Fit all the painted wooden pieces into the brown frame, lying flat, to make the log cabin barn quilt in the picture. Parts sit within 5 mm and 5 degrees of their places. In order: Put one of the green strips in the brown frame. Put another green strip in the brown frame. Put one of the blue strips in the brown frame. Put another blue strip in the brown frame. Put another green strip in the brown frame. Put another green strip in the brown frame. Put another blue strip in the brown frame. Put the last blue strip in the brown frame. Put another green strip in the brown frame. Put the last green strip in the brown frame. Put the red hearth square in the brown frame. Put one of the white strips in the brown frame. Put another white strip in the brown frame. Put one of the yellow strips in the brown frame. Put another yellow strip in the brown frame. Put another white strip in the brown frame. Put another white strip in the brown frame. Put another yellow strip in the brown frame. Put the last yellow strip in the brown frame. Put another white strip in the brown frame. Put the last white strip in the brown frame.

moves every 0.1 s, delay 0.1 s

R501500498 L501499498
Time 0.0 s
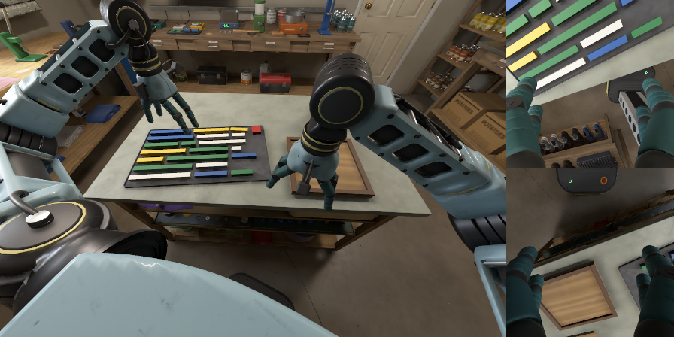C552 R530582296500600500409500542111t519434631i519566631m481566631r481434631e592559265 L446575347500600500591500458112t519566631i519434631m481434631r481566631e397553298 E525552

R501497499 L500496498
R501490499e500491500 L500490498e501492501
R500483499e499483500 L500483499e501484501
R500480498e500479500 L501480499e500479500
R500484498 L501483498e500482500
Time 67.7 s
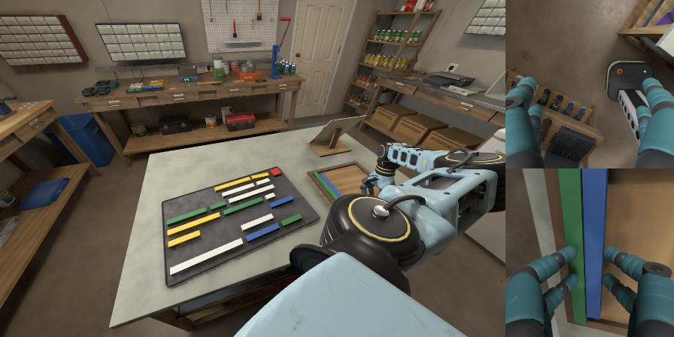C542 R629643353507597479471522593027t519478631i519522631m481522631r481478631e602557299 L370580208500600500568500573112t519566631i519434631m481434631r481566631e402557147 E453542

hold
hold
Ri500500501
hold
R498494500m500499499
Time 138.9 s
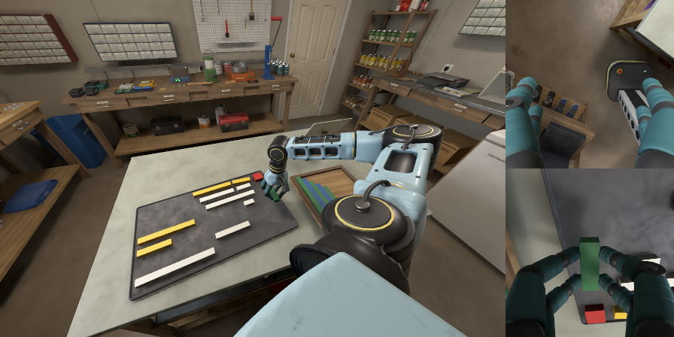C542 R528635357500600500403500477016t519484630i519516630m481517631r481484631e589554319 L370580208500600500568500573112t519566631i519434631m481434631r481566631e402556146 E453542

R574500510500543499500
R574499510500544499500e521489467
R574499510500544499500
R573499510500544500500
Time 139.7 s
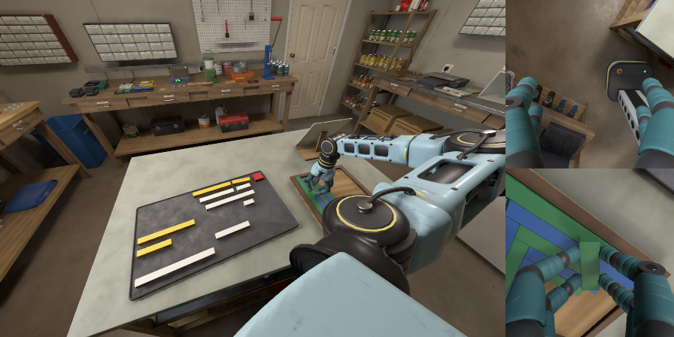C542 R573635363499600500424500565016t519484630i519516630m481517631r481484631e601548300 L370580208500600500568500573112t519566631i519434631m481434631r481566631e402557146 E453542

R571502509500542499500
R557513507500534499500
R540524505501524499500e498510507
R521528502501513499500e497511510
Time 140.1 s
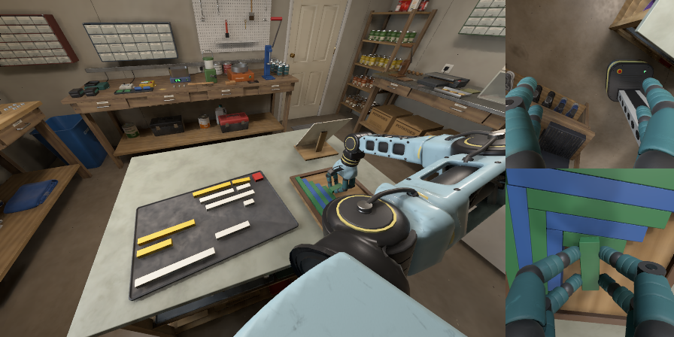C542 R595636366499600499460500592016t519484630i519516630m481517631r481484631e602548298 L370580208500600500568500573112t519566631i519434631m481434631r481566631e402557147 E453542

R507525500e498510507
R500516499
hold
hold
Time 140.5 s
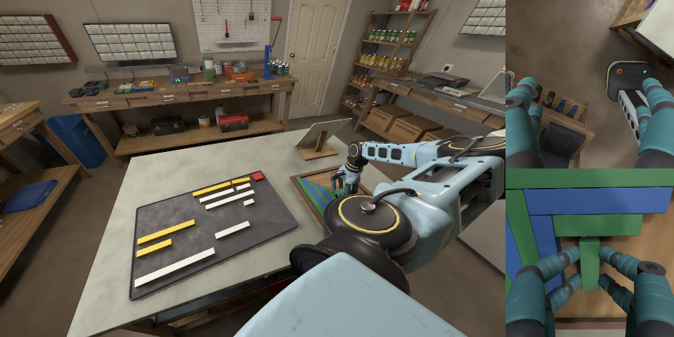C542 R600645367500600500471500596016t519484630i519516630m481517631r481484631e601551301 L370580208500600500568500573112t519566631i519434631m481434631r481566631e402557146 E453542

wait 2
Rt500505498i500490496m500490496r500510496
R500500499t500499500i500499500m500499500r500499500
Rt500498500i500502500m500502500r500498500
Rt500497500i500504500m500504500r500496500
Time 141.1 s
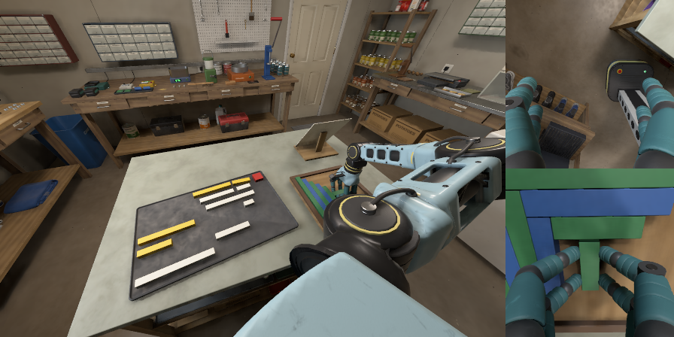C542 R600646367500600500471500596017t519483631i519517631m481517631r481483631e601551301 L370580208500600500568500573112t519566631i519434631m481434631r481566631e402557146 E453542

hold
Rt500498500r500498500
Rr500498500
Rt500499500i500501500m500501500
R500497501493500498500t500499500i500501500
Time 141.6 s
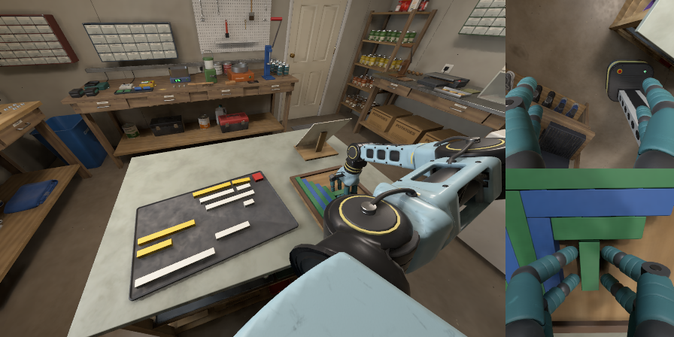C542 R600646367500600500471500596024t519479631i519520631m481521631r481479631e601552301 L370580208500600500568500573112t519566631i519434631m481434631r481566631e402557146 E453542

R500492503482500495500r500499500
R499490501477499493500
R499493495t500499500i500501500
R501496488490500497500
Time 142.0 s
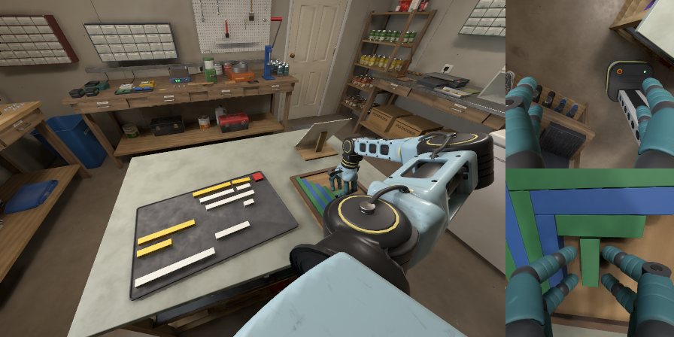C542 R600644367504599484471517594026t519479631i519521631m481522631r481478631e598553307 L370580208500600500568500573112t519566631i519434631m481434631r481566631e402557146 E453542

R503498481
R504498479
R502499482
R500499488
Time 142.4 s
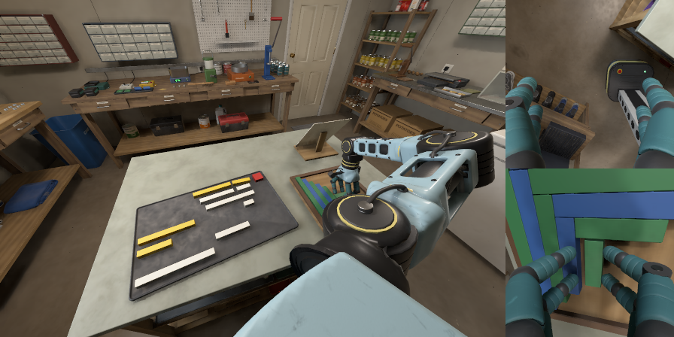C542 R600643362506598479472522593028t519478631i519522631m481522631r481478631e598552308 L370580208500600500568500573112t519566631i519434631m481434631r481566631e402556146 E453542

hold
hold
hold
hold
R497488502t500494500i500507500m500507500r500493500
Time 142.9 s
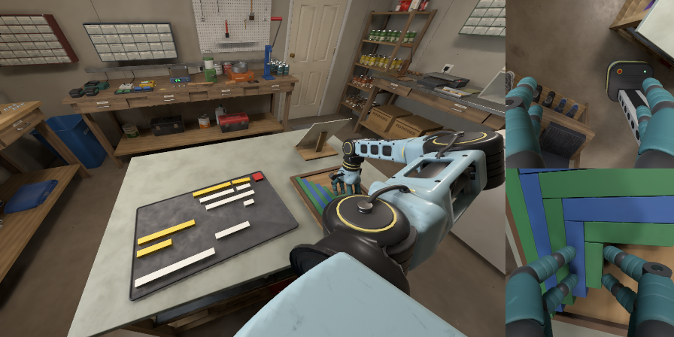C542 R600643360506597478472522593028t519478631i519522631m481522631r481478631e599551305 L370580208500600500568500573112t519566631i519434631m481434631r481566631e402557146 E453542

R491477505501499500500t500489500i500512500m500512500r500488500
R473475512502499500500
R456480518503498501500i500507500
R440489523504498502500
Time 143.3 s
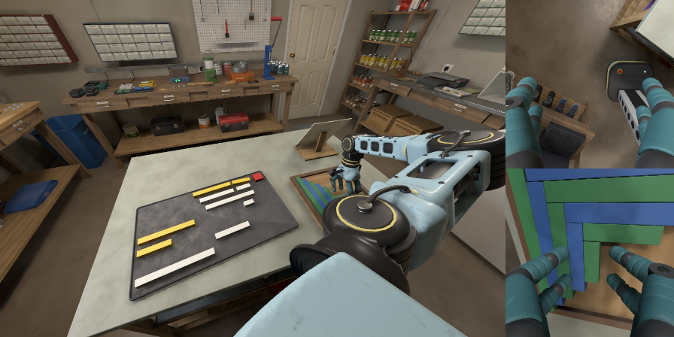C542 R598638362506598479471522593045t519469631i519531631m481530631r481469631e599550305 L370580208500600500568500573112t519566631i519434631m481434631r481566631e402557146 E453542

R433495525504498502500
R430498526505498502500
R429499526505497502500
R429499526505497502500
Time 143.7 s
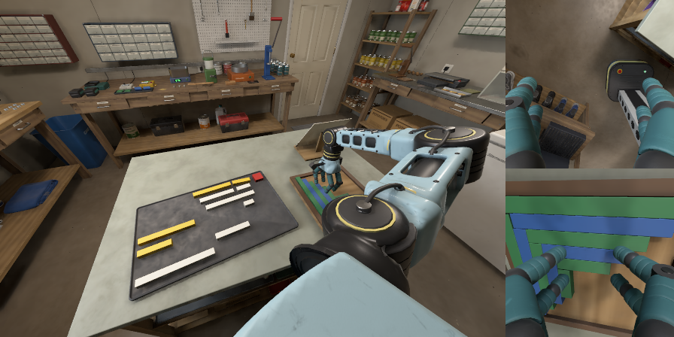C542 R578636369505598483469518593050t519467631i519533631m481533631r481467631e596552311 L370580208500600500568500573112t519566631i519434631m481434631r481566631e402557146 E453542

R429499526505497503500
R429499526505498503500
R429500526505498503500
R429500526506498502500
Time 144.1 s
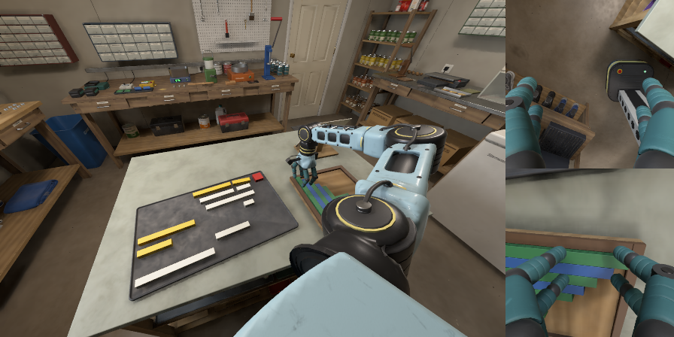C542 R556636378504599488466512593050t519467631i519533631m481533631r481467631e588556321 L370580208500600500568500573112t519566631i519434631m481434631r481566631e402556146 E453542

R429499526506497502500
R429499526506497502500
R429499526506497502500
R431502526506497502500e447512524
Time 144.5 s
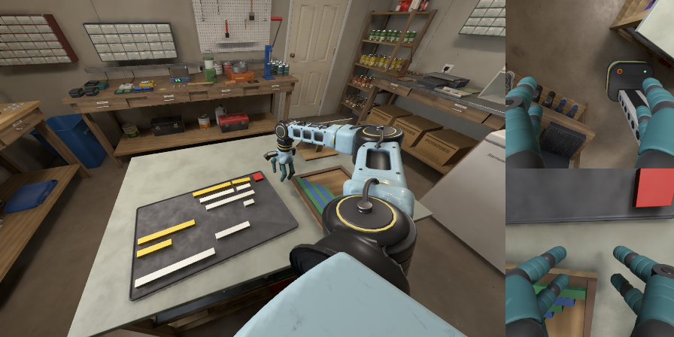C542 R534636387502600493463507593050t519467631i519534631m481533631r481467631e576561330 L370580208500600500568500573112t519566631i519434631m481434631r481566631e403556146 E453542

R435506524505498502500
R452515518
R471522511503499501500
R488521504
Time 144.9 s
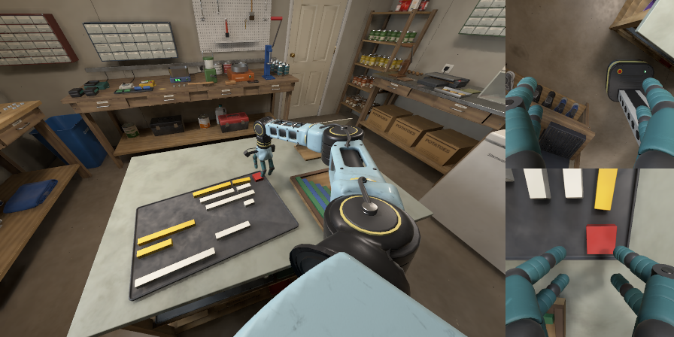C542 R514637395500600498461502592050t519467631i519534631m481533631r481467631e559565337 L371580208500600500568500573112t519566631i519434631m481434631r481566631e403556146 E453542

hold
hold
hold
R501500500501500500500
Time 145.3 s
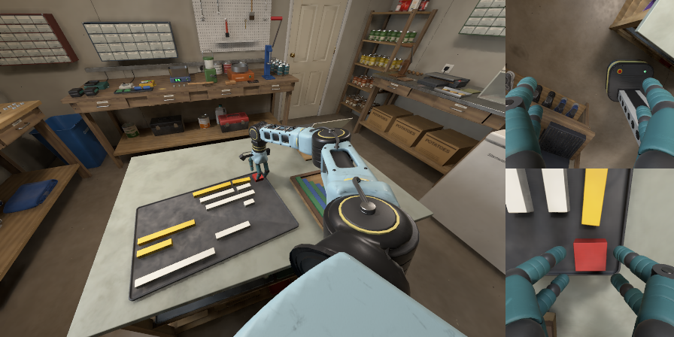C542 R510643396500600499460501592050t519467631i519534631m481533631r481467631e555567337 L371580208500600500568500573112t519566631i519434631m481434631r481566631e403556146 E453542

hold
hold
R500506499
R500512499
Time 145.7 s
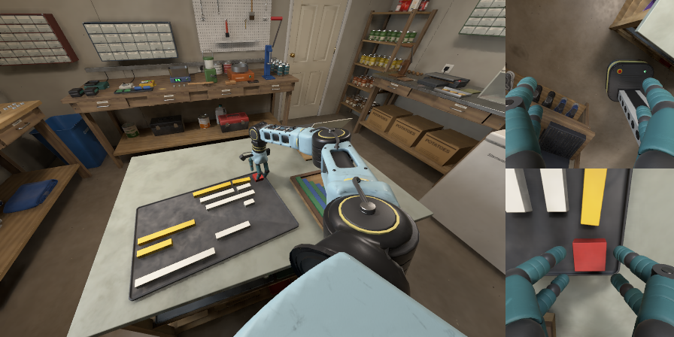C542 R511643396500600500460500592050t519467631i519534631m481533631r481467631e556567337 L371580208500600500568500573112t519566631i519434631m481434631r481566631e403556146 E453542

R499517499
R500517499
R500512499
hold
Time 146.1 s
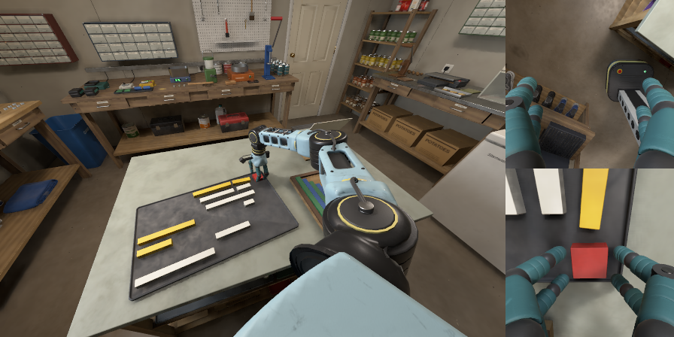C542 R510647396500600500460500592050t519467631i519534631m481533631r481467631e554569337 L371580208500600500568500573112t519566631i519434631m481434631r481566631e403556146 E453542

hold
hold
hold
Rt500505500i500495500m500495500r500505500
hold
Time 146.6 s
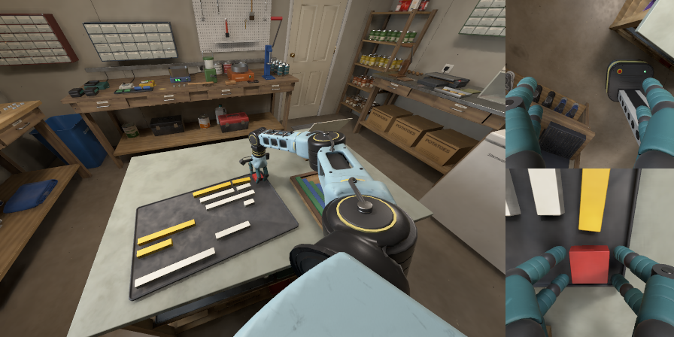C542 R510649396500600500460500592050t519467631i519534631m481533631r481467631e553569337 L371580208500600500568500573112t519566631i519434631m481434631r481566631e403556146 E453542

Rr500505500
Rt500504500i500495500m500495500r500505500
Rt500502500
Rt500507499i500489498m500489498r500511498
Rt500512497i500481495m500482495r500518495
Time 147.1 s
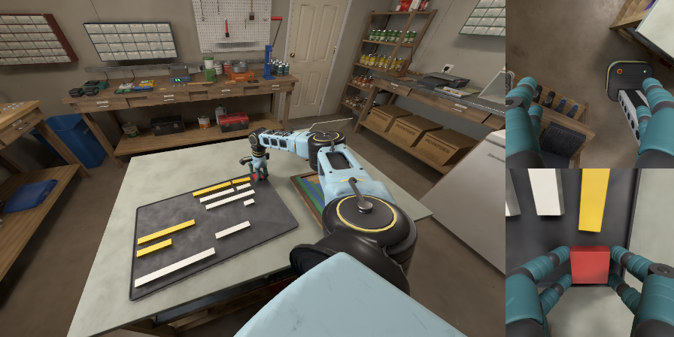C542 R510649396500600500460500592039t519472631i519528631m481528631r481472631e553569337 L371580208500600500568500573112t519566631i519434631m481434631r481566631e403556146 E453542

Rt500513496i500480494m500481494r500520494
R500492499
R500479499t500511497
R506467498
R517459495
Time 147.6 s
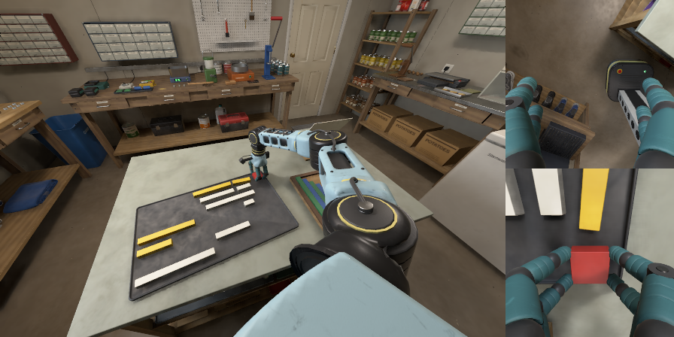C542 R510646396500600500460500592038t519473630i519528631m481527631r481473631e554569337 L371580208500600500568500573112t519566631i519434631m481434631r481566631e403556146 E453542

R533464491500501500500
R550476487500502500500
R563488484500503500500
R569495482
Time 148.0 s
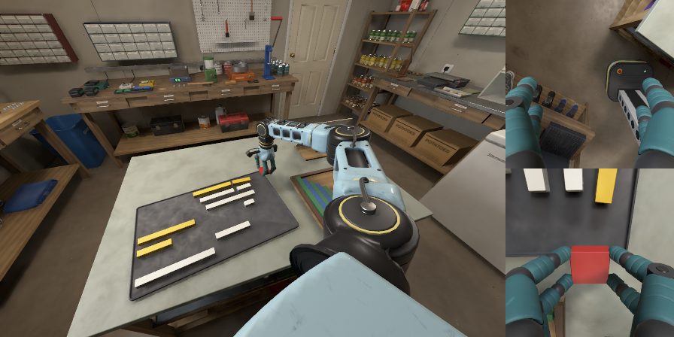C542 R520636394500600501461499592038t519473630i519528631m481527631r481473631e564564335 L371580208500600500568500573112t519566631i519434631m481434631r481566631e403556146 E453542

R572498481499503500500
R572499481499503500500
R573500481499503500500
R572499481499503500500
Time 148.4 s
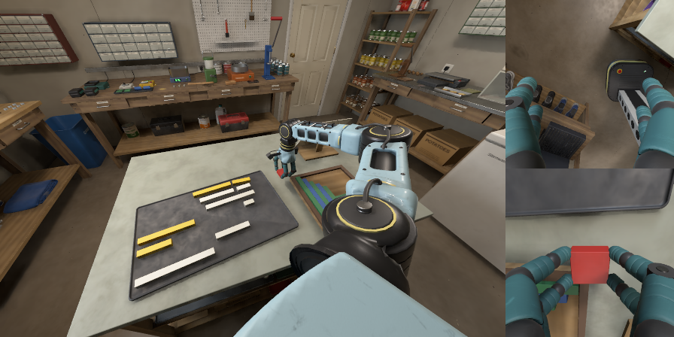C542 R542635388500600501464499593038t519473630i519528631m481527631r481473631e580559327 L371580208500600500568500573112t519566631i519434631m481434631r481566631e403556146 E453542

R572499481e532487468
R572499481500503500500
R571500481
R572500481500503500500
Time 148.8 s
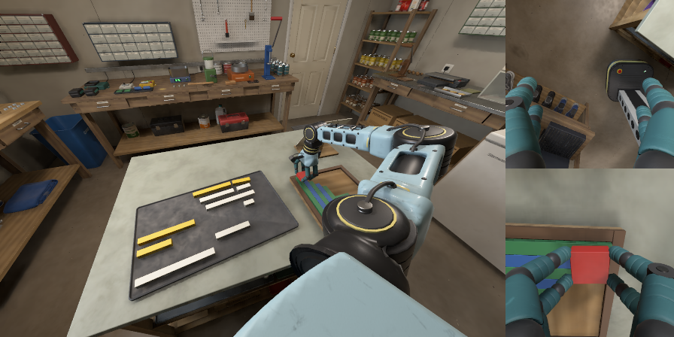C542 R564635383499600501467499594038t519473630i519528631m481527631r481473631e591554317 L370580208500600500568500573112t519566631i519434631m481434631r481566631e402556146 E453542

R572500481499503499500
R572500481499503499500
R563506483
R548518487500502500500
